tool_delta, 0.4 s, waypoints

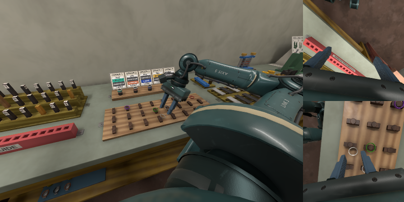R 66 293 358, -32 94 -12, -61 -11 79, 38. L -426 126 36, 0 100 0, -67 0 -74, 110. Base. Head -48 35. Camera 333, 0 57 82, 100 0 0

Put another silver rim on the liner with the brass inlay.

R502499534499500504500 L500500500 B500500500
